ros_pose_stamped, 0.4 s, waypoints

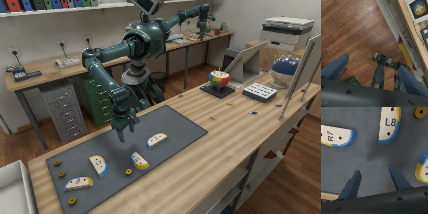R 189 -691 79, 0 6 -100, -20 -98 -6, 61. L 368 331 284, 0 0 -100, 19 -98 0, 110. Base. Camera 531 -1229 642, -26 79 -56, 95 31 -2
right_pose: {position: {x: 0.1886, y: -0.6907, z: 0.0787}, orientation: {x: -0.994, y: 0.102, z: 0.002, w: 0.028}}
right_gripper: {position: 0.0607}
left_pose: {position: {x: 0.3678, y: 0.3314, z: 0.2838}, orientation: {x: 0.995, y: 0.095, z: 0.001, w: 0.000}}
left_gripper: {position: 0.1100}
base: {forward: 0.0000, left: 0.0000, turn_left: 0.000}

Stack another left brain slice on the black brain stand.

right_pose: {position: {x: 0.1461, y: -0.7757, z: 0.0551}, orientation: {x: -0.957, y: 0.288, z: -0.006, w: 0.030}}
left_pose: {position: {x: 0.3679, y: 0.3311, z: 0.2840}, orientation: {x: 0.995, y: 0.095, z: 0.001, w: 0.000}}
base: {forward: -0.0004, left: -0.0007, turn_left: 0.000}
